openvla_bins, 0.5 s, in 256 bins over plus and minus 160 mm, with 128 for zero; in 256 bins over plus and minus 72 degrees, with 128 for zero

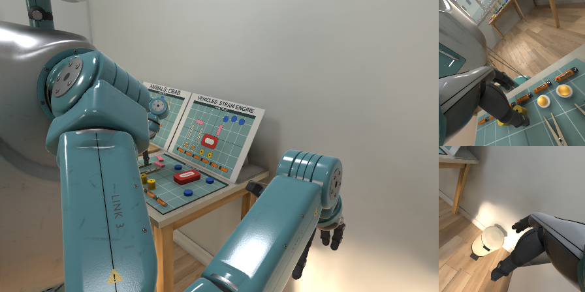R 172 198 522, -4 94 34, 71 -21 67, 96, tips 15 -12 123, 21 106 124, 4 106 125. L -296 72 1027, -5 94 34, 57 -26 78, 78, tips 15 0 125, 24 -93 125, 6 -93 125. Base. Camera 1242, 4 -94 -34

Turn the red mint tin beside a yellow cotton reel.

128 128 128 128 128 128 255 128 128 128 128 128 128 128 128 128 197 126 140 131 66 105 197 128 125 128 128 129 128 128 130 128 128 128 128
